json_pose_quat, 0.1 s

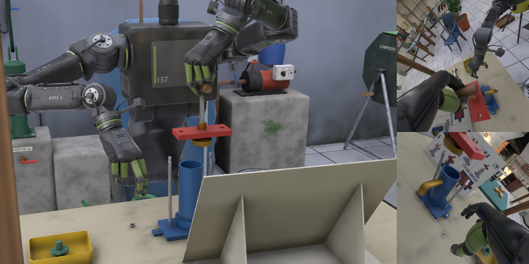R 475 -249 114, 0 0 -100, 96 30 0, 74, tips 15 2 124, 24 92 126, 6 92 125, -10 40 66, -21 40 59. L 525 -85 342, -4 10 -99, -13 99 10, 0, tips 15 -41 123, 24 -53 124, 5 -50 123, -10 -43 56, -22 -42 51. Base. Camera 1591 -519 612, -89 35 -30, 36 93 1
{"right": {"position": [0.475, -0.249, 0.114], "rotation": [0.001, 0.593, 0.805, 0.001], "gripper": 0.074, "thumb": [0.015, 0.002, 0.124], "index": [0.024, 0.092, 0.126], "middle": [0.006, 0.092, 0.125], "ring": [-0.010, 0.040, 0.066], "little": [-0.021, 0.040, 0.059]}, "left": {"position": [0.525, -0.085, 0.342], "rotation": [0.015, 0.068, -0.996, -0.050], "gripper": 0.000, "thumb": [0.015, -0.041, 0.123], "index": [0.024, -0.053, 0.124], "middle": [0.005, -0.050, 0.123], "ring": [-0.010, -0.043, 0.056], "little": [-0.022, -0.042, 0.051]}, "base": [0.000, 0.000, 0.000]}

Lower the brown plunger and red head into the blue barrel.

{"right": {"position": [0.474, -0.249, 0.112], "rotation": [0.004, 0.592, 0.806, 0.001], "index": [0.024, 0.091, 0.126], "ring": [-0.010, 0.041, 0.065], "little": [-0.022, 0.040, 0.058]}, "left": {"position": [0.526, -0.108, 0.327], "rotation": [0.015, 0.081, -0.995, -0.054], "thumb": [0.024, -0.072, 0.106], "index": [0.018, -0.029, 0.112], "middle": [0.005, -0.047, 0.122], "ring": [-0.010, -0.042, 0.056], "little": [-0.021, -0.041, 0.051]}}
